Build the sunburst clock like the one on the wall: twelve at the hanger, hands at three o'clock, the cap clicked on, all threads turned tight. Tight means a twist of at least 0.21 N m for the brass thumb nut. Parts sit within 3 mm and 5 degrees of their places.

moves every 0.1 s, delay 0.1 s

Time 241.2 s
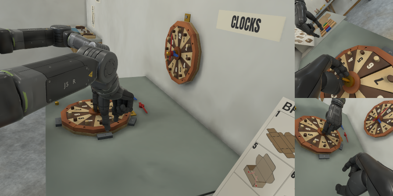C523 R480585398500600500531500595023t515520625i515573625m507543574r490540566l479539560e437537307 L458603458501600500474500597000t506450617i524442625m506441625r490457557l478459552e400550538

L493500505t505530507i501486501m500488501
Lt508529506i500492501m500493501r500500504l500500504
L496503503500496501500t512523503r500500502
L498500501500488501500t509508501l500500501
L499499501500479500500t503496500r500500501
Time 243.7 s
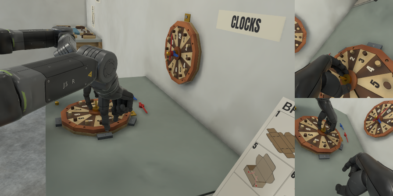C523 R480585398500600500531500595023t515520625i515573625m507543574r490540566l479539560e437537307 L456603459500600501400500508023t515473625i524435626m506435626r490459566l478461559e403551535

L498500501500531500500t501476492i498511496m500511495r500500497l501500497e484497514
L499500501499530500500t501469488i498516495m499515494
L499500500499525500500i498516494r500500497
L499500500500515500500t496470488i498517494r500500497l501500498
L498499499500507500500t493471488l501499498
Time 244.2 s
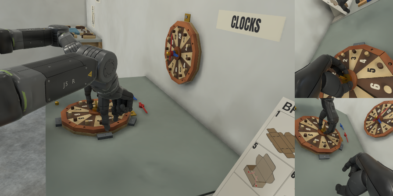C523 R480585399500600500531500595023t515520625i515573625m507543574r490540566l479539560e437537307 L456603460500600501414500550019t523470624i524435625m505438625r490459562l479461556e397551541

Lt491471488r500500497l500499498
L498499500l500500498
Lt490471488r500499497l500500498
L498500500500509500500e499492500
L498500500500524500500t489471488r500499498l500499498
L498500500500536500500
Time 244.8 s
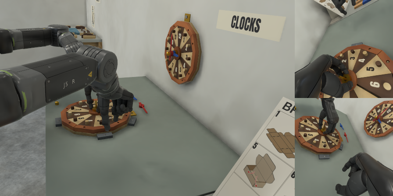C523 R480585398500600500531500595023t515520625i515573625m507543574r490540566l479539560e437537307 L456603460500600501417500555018t522470624i525436625m504438625r490459558l479460553e396550541

L499499499499532500500t488471488r500499498
hold
L497499497500506500500
hold
Lt492472488i497520493m502511494r499499500l500499500
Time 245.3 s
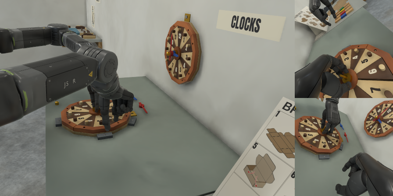C523 R480585399500600500531500595023t515520625i515573625m507543574r490540566l479539560e437537307 L457603460501600500442500581019t518469624i525433626m504439625r490458556l478459551e396549542

hold
Lt493476491i497517495m502510495
Lt496490497i498507498m501504498
L496499498500502501500t500501500i499500500m499500500r501501500l500501500
Li499499500m500499500
Lt499502500i500498500m500498500
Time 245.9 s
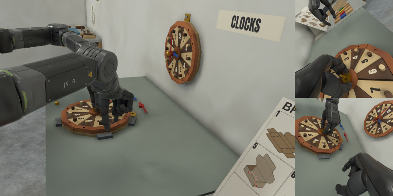C523 R480585398500600500531500595023t515520625i515573625m507543574r490540566l479539560e437537307 L457603460501600500443500582021t518471624i525432626m503438625r490458556l478459551e396549542

L496499499t499502500i500498500m500497500
Lt499505500i500496500m500495500
L497496500t499510500i499491500m501489500r500502503l501502502
L499493501t498513500i499489500m503484499r500501506l501501505
L500482501t498510500i499493499m503488499l501501504
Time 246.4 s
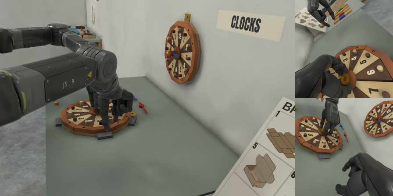C523 R480585398500600500531500595023t515520625i515573625m507543574r490540566l479539560e437537307 L456603459500600500443500582037t517478624i524425626m503428626r491459558l478460552e396549542

L500472502500499500500m502495500r499500503
L505466511500492500500m501501500r499500502l500500502e494479503
L511469523500482500500r500500502
L520479539500471500500r500500502
L526491551500462500500r500500502l500500502
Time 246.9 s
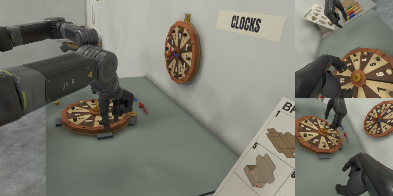C523 R480585398500600500531500595023t515520625i515573625m507543574r490540566l479539560e437537307 L459590465500600500431500572051t515486624i524420625m506420625r490459563l478461557e394542543

L531498558500457500500r500500502
L532499559500455500500r500500502e493491503
L532499559501455500500l501500501
L532499559501455500500
L532501557501455499500
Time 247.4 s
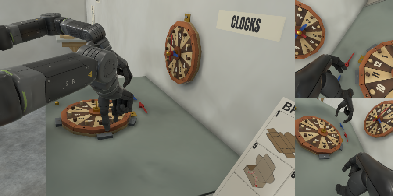C523 R480585398500600500531500595023t515520625i515573625m507543574r490540566l479539560e437537307 L475589494499600500400499506051t515486624i524420625m506421625r490459566l479461559e389538545

L531503556501457499500
L524511545501465500500e516500489
L516520530501477500500
L507528515501488500500
L502530506
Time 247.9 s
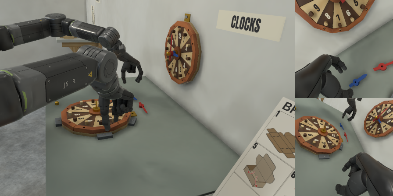C523 R480585398500600500531500595023t515520625i515573625m507543574r490540566l479539560e437537307 L487594515499600500413499451051t515486624i524420625m506421625r490459566l479461559e395538541

L499524501
L499515500
L499507500
hold
hold
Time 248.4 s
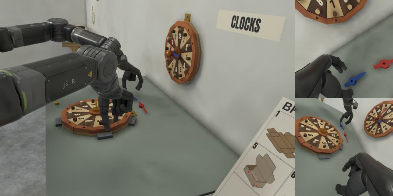C523 R480585398500600500531500595023t515520625i515573625m507543574r490540566l479539560e437537307 L488604516499600500414499449051t515486624i524420625m506421625r490459566l479461559e397544541

hold
L499505499500500499500t500495500i500504500m500504500
L499511499500499499500m500505500
L498516499t500495500i500504500
L499515500t500496500i500504500m500505500
L499514500t500496500i500504500m500504500
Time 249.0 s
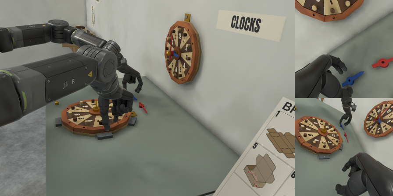C523 R480585398500600500531500595023t515520625i515573625m507543574r490540566l479539560e437537307 L488607516500600500414500448042t515482624i524424625m506425625r490459566l479461559e397546541

L499509500t500496500i500504500m500504500
L499505500t500496500i500504500m500504500
Lt500496500i500503500m500504500
L499500501t500496500i500504500m500504500
L499500501t500496500m500504500
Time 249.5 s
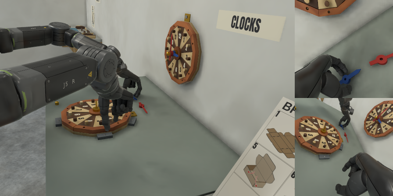C523 R480585398500600500531500595023t515520625i515573625m507543574r490540566l479539560e437537307 L488612515500600500414500448031t515476624i524430625m506431625r490459566l479461559e398548540

Lt500496500i500503500m500504500
Lt499495500i500503500m500504500
Lt500495500i500503501m500504501
Lt500495499i500503500m500504500
Lt500494500i500504500m500505500
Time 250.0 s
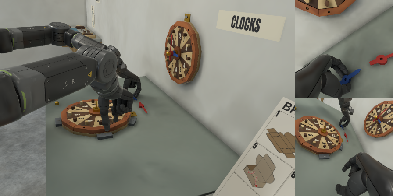C523 R480585398500600500531500595023t515520625i515573625m507543574r490540566l479539560e437537307 L488612515500600500414500448021t515472625i524435625m506437625r490459566l479461559e398548540

L499497501t500499500i500506500m500500499e501496499
L498493500e499493500
L499482500t500496499i499500500m500502499
L498469500t500491498i499501499m500505499r500500499
L497461496t500488497i499502499m500507499r500500497l500500497
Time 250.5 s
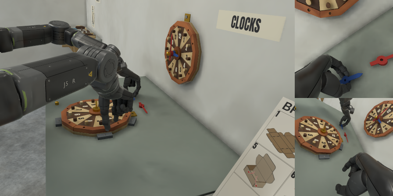C523 R480585398500600500531500595023t515520625i515573625m507543574r490540566l479539560e437537307 L488610515500600500414500448018t515471625i524440626m506437625r490459566l479461559e397546540

L491462488500501500500i500503499m500507498
L484470473500503500500r500500497e497483500
L475481456500504500500m500508497r500500497l501499498e500486498
L468491443500505500500l501499498e504488495
L465495439500506500500r500500497l501499498
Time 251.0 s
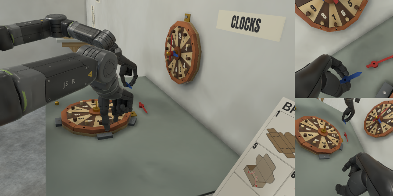C523 R480585398500600500531500595023t515520625i515573625m507543574r490540566l479539560e437537307 L482594506500600500413501451015t516469625i523440625m507437626r490460562l479460556e396538540

L464495439500506500500r500500497l500500498
L465495440500506500500
L465495439500506500500r500499497l500500498e521492479
L466496440500505501500e524489474
L471496450500504501500e522491474
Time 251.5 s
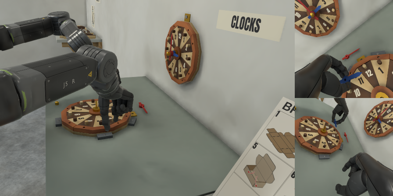C523 R480585398500600500531500595023t515520625i515573625m507543574r490540566l479539560e437537307 L465592475501600501408501460015t516469625i523440625m507438626r490459558l479460553e403535534

L480496465499503500500r499499499l500499499e515494481
L488498482499502500500
hold
Lm499508496r500499499
hold
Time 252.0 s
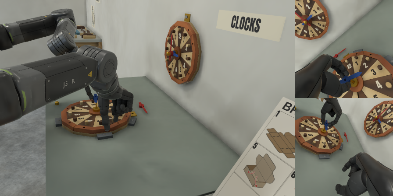C523 R480585398500600500531500595023t515520625i515573625m507543574r490540566l479539560e437537307 L456591459501600500407501464015t516469625i523440625m507438626r490458557l478459551e410532526

hold
L499499499501497498500t500491498m500506498
L500500498501493496500t500492498i500501500
L500500497502491494500t500493498r500500501l500500501
L500501498502491494500
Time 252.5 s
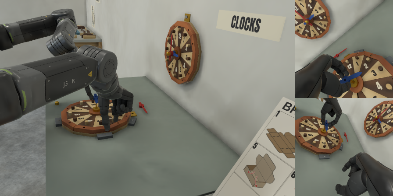C523 R480585398500600500531500595023t515520625i515573625m507543574r490540566l479539560e437537307 L457591459503600501408503460015t516469625i524440625m507438626r490457556l478459551e411532524

L499501499501494496500t500494499m499506498r500500502l500501502
L499503500i500500499r500501502
L498504501
L499505501m500505498l501500501
L499507501t500494498r500500501
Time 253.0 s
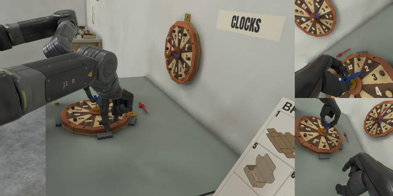C523 R480585398500600500531500595023t515520625i515573625m507543574r490540566l479539560e437537307 L457593458508600503412509453016t516470625i524440625m506438626r490458559l478460553e413533521

L499511501
L498512500r500500501l500500501
L499512500t499495499
L499509500
L499506501
